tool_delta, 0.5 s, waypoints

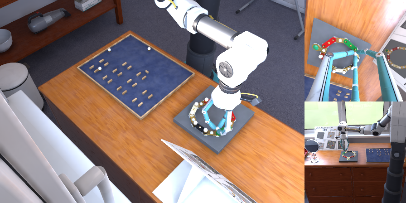R 198 775 513, 0 100 0, -76 0 -65, 8, tips 0 -10 199, 10 5 199, -9 5 200. Base. Camera 837, -2 78 63, 100 3 0

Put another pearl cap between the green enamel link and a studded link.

R506495511500500500492t500511496i485492494m515491493 B500500500
